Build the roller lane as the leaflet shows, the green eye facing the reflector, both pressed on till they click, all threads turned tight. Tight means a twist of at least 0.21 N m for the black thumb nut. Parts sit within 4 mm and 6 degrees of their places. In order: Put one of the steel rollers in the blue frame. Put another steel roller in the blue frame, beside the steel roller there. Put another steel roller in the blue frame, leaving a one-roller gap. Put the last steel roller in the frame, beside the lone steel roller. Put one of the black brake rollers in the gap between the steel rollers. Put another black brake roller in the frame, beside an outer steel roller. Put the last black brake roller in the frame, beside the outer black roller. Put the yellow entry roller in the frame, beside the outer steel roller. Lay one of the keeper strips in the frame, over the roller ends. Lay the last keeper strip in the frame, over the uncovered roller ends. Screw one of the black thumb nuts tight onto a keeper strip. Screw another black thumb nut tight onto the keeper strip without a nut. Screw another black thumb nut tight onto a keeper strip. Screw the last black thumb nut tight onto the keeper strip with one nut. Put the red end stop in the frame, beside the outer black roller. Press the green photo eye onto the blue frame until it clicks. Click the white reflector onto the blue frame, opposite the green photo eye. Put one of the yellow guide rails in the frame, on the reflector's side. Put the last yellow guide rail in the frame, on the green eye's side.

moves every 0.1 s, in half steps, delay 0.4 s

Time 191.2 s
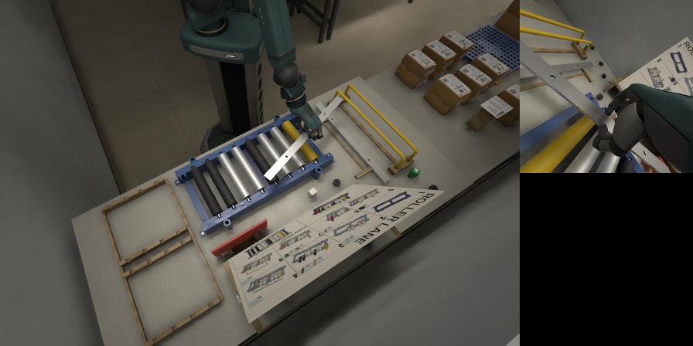C564 R535690379495600494571499430010t517528607i518565609m505540564e486561433

R482504476500506500500
R465508453500512500500
R448514429500518500500
R435518415500522500500
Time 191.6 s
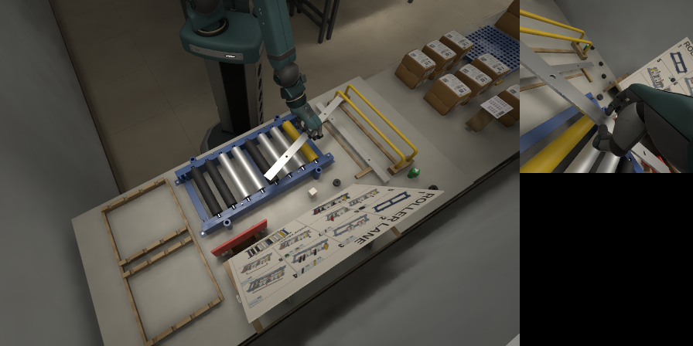C564 R535690379495600494571499430010t517528607i518565609m505540564e486561433

R427518409500524500500
R426518408500522500500
R427516406500522500500
R428516407500520500500
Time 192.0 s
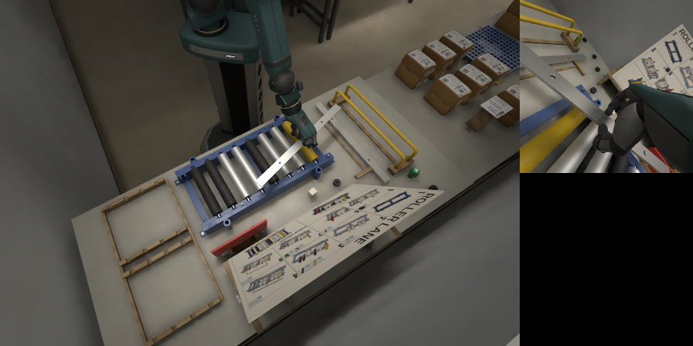C564 R527692368495600495564499423010t517528607i518565609m505540564e483565426

R434520417500518500500
R444524432497514501500
R465526457497508501500
R483524481
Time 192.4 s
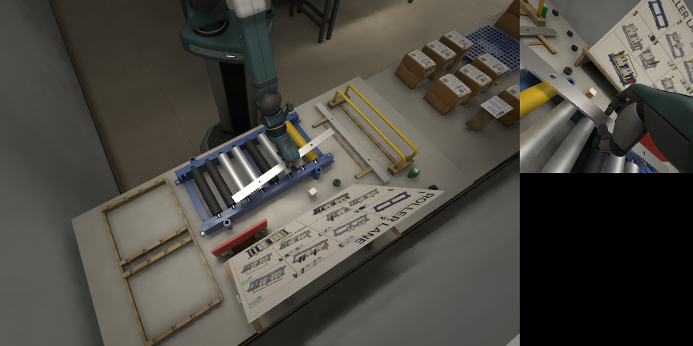C564 R513696349494600496551500414010t517528607i518565609m505540564e477571416

R494514494
hold
hold
hold
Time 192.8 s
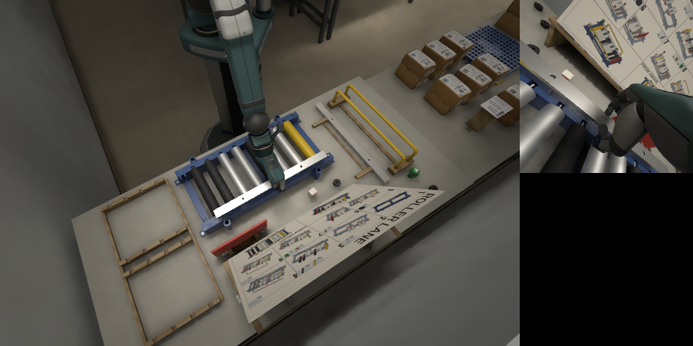C564 R504702337494600496543500410010t517528607i518565609m505540564e474577410

R497508501
R497520498
R497522498
R498514499
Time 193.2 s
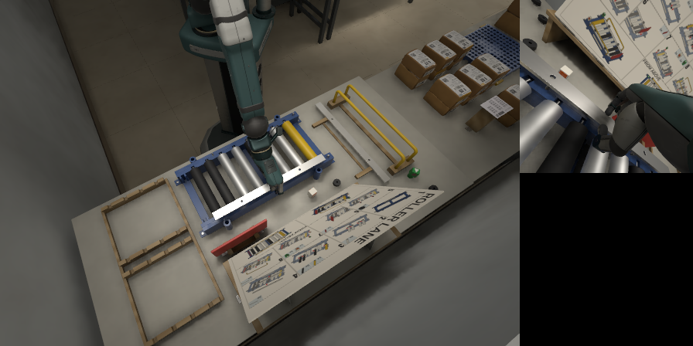C564 R504703337493600496543499410010t517528607i518565609m505540564e474578410

R500506500
hold
hold
hold
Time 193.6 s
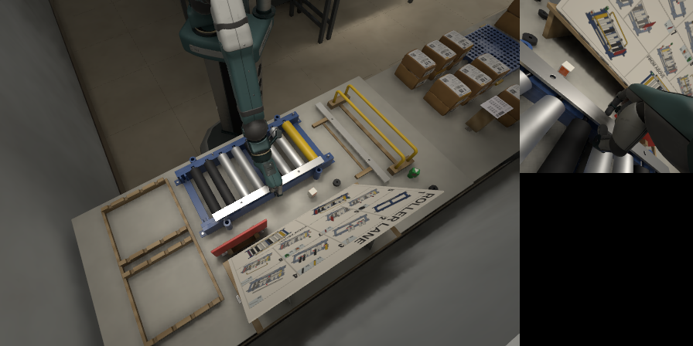C564 R503707336493600496543499410010t517528607i518565609m505540564e474581408

R499506502
R499512502
R500516500
R500512500
R500508500
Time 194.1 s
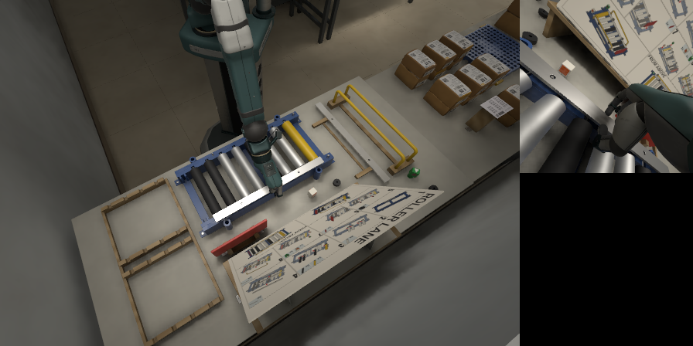C564 R503707336493600496543499410010t517528607i518565609m505540564e474581408

hold
hold
Rt500503498i501496498
Rt500500499i500500501
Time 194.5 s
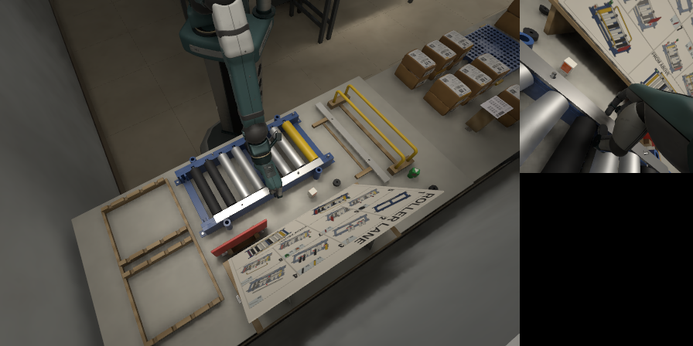C564 R503710336493600496543499410010t517528607i518565609m505540564e475583407

Rt500498500i500502500
Rt499495501i499504500
Rt499490502i499511499m500501503
Rt499493500i498509498m501501505
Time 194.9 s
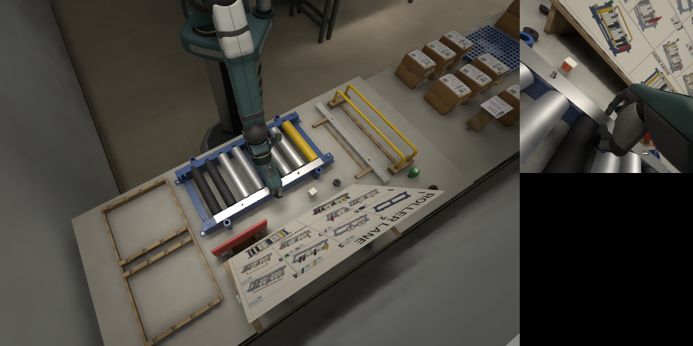C564 R503711336493600496543499410010t517528607i519565609m505540564e475583407

Rt500497499i499504499m501501505
Ri499500499m501502505
Rt500501499m500502505
Rm500502504
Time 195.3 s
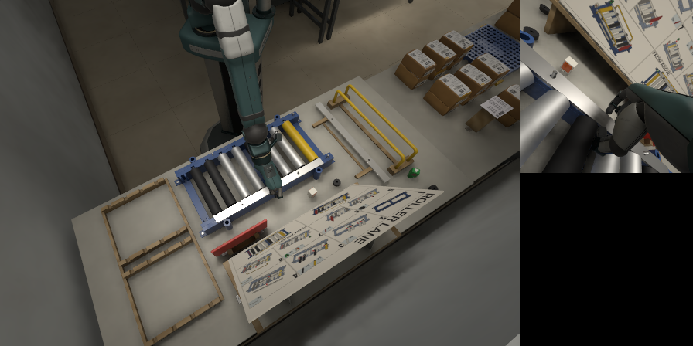C564 R503711336493600496543499410021t516520608i518573609m505540566e475583407

hold
hold
R500476500
R502452505
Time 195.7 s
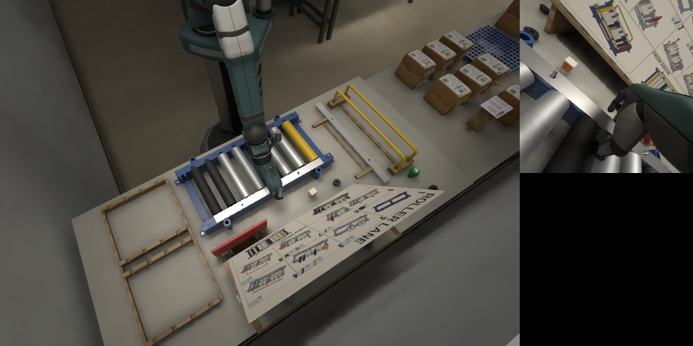C564 R503711336493600496543499410024t516519606i516574608m506542572e475583407

R512444536498490503500
R524452571495478509500
R535470600490466513500
R542488620488458514500
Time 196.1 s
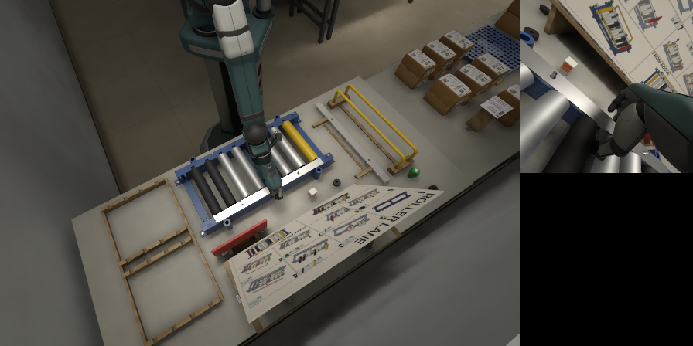C564 R503708336493600496543499410024t516520606i516574608m506543574e474580409

R546500629488454514500
R549502633488454514500
R547502632488452514500
R546502629488452514500
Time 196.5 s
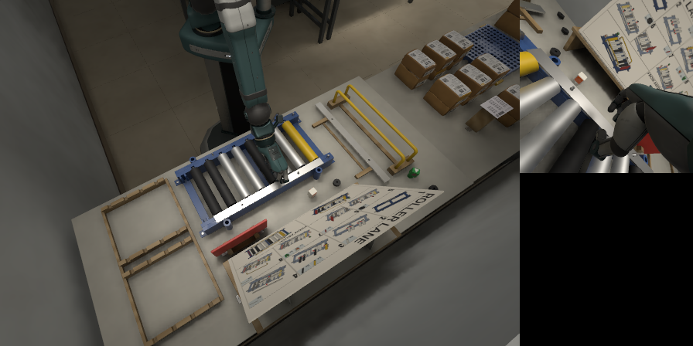C564 R508699352488599489559498419024t516520606i516574608m506543574e478569419

R542502613489456512500
R534502590489464508500
R521502553494478503500
R509500521
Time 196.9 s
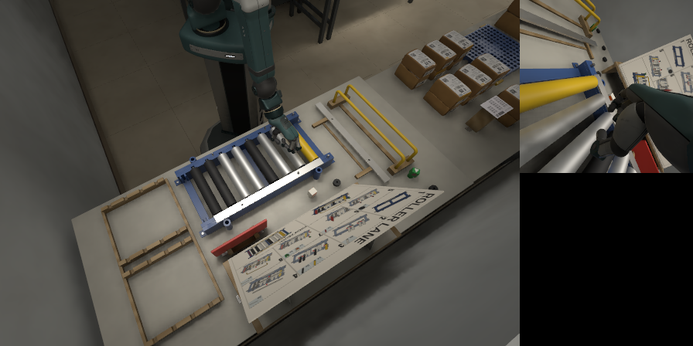C564 R517699378484595474583498444024t516520606i516574608m506543574e485564428

R504500505
hold
hold
hold
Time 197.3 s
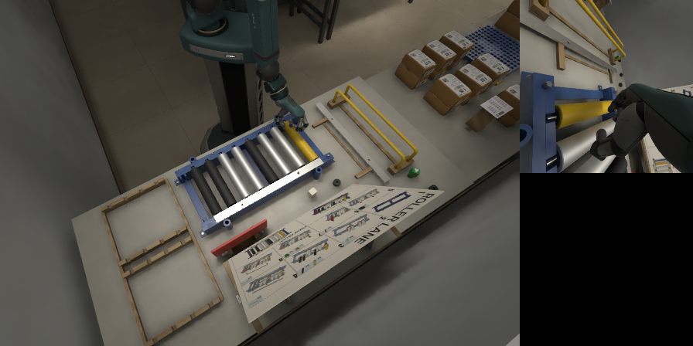C564 R522699393486593465593499463024t516520606i516574608m506543574e489563433

B503500503
B510500511
B520500522
B531501529
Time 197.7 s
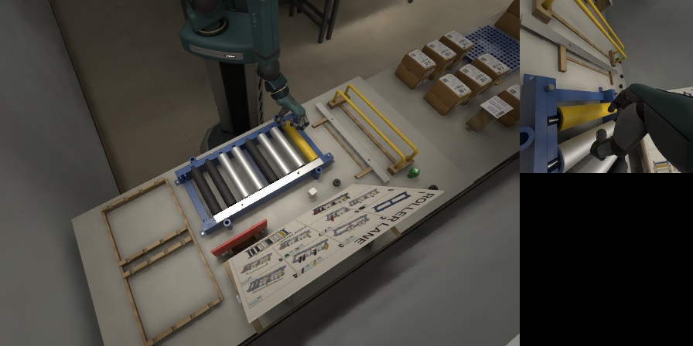C564 R523699393486593465593500463024t516520606i516574608m506543574e489563433

B541501535
R500502500 B550501545
B557501555
B563502564
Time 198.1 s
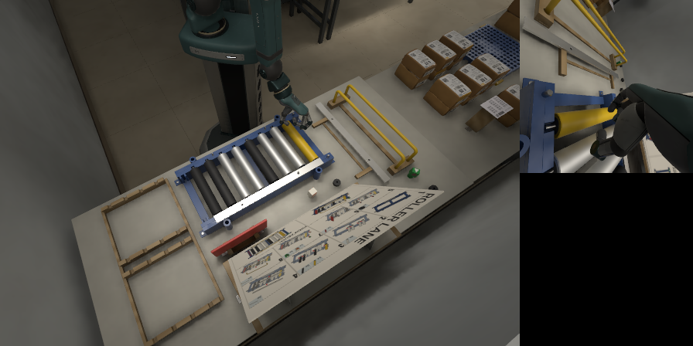C564 R528699393489593464595500469024t516520606i516574608m506543574e492563429

B566503571
B569503576
B570503577
B569503578
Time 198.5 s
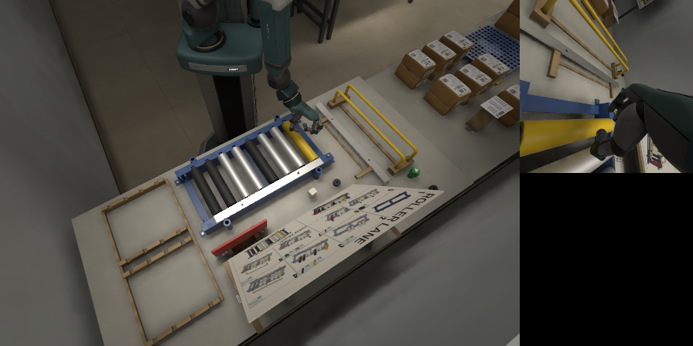C564 R538699385495593463599499484024t516520606i516574608m506543574e498563414

B566503577
B562503573
B556503566
B549502558
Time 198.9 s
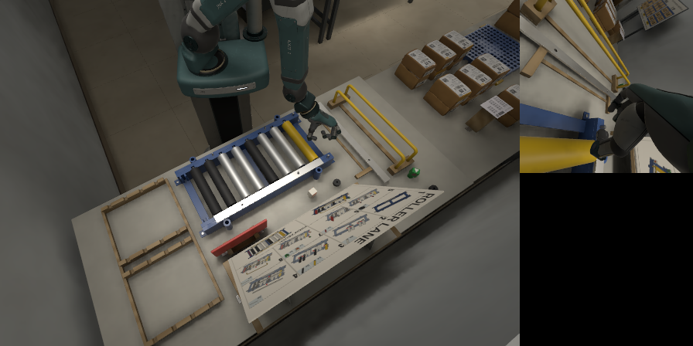C564 R555700377503593463600499506024t516520606i516574608m506543574e510563397

B540501548
B530501537
B520500526
R498498501 B510500512
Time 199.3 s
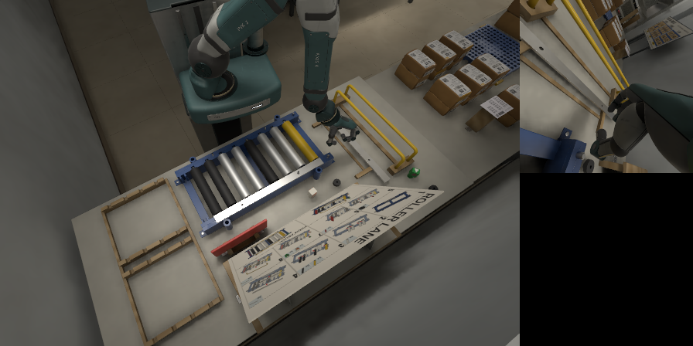C564 R572700375510593464596500526024t516520606i516574608m506543574e522563386

hold
hold
hold
hold
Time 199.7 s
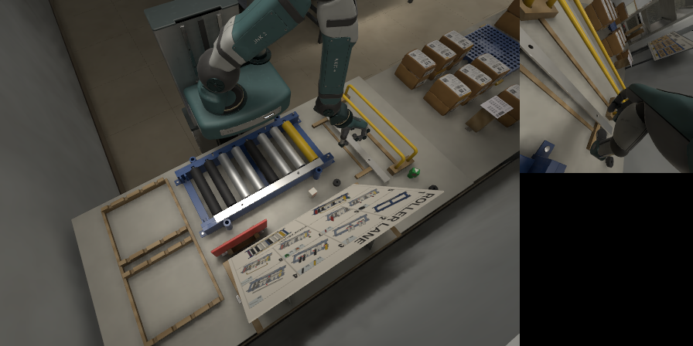C564 R579700375513593465594500535024t516520606i516574608m506543574e528563382

hold
hold
R499512517500496500500
R501526535500490500500
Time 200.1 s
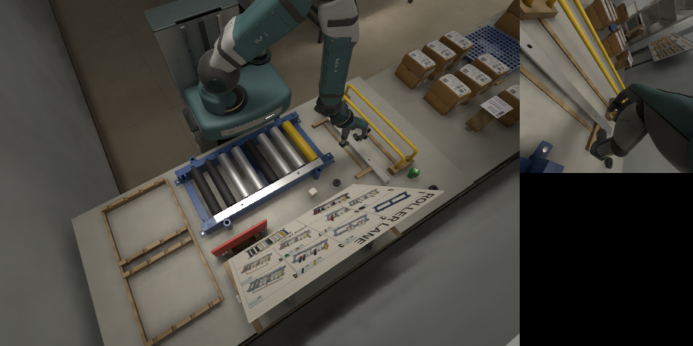C564 R579699375513593465594500535024t516520606i516574608m506543574e528563382

R503538554498484501500
R503542562500482500500
R501544554500486500500
R500540540500490500500
